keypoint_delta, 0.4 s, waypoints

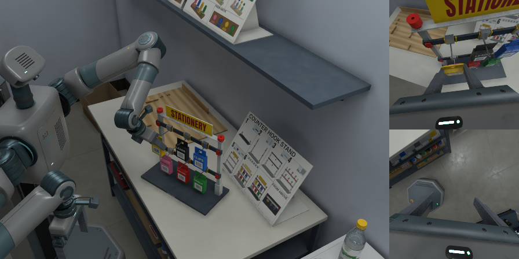R -362 985 723, 0 100 0, -12 0 -99, 128. L -159 1017 1260, 35 82 45, 79 0 -62, 55. Base. Camera 1999, 0 60 80, 100 0 0

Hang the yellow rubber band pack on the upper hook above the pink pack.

R500500500500500500500500500 L514497518496501504503500498 B500500500
